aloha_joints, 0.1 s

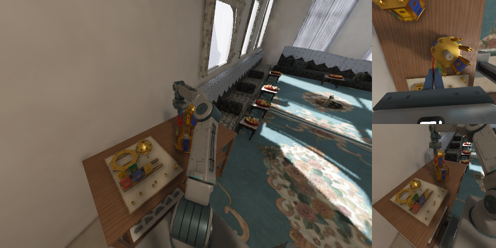R joints -119 -61 -120 55 -49 86 75, 588 -377 269, 0 0 -100, -100 0 0, 3. Torso joints 531. Base. Camera -13 121 795, 58 -54 -61, -68 -74 1
[-2.085, -1.071, -2.090, 0.960, -0.856, 1.497, 1.308, 0.03, 0.531, 0.000, 0.000, 0.000]

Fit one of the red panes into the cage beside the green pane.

[-2.079, -1.083, -2.094, 0.991, -0.863, 1.466, 1.323, 0.00, 0.531, 0.000, 0.000, 0.000]
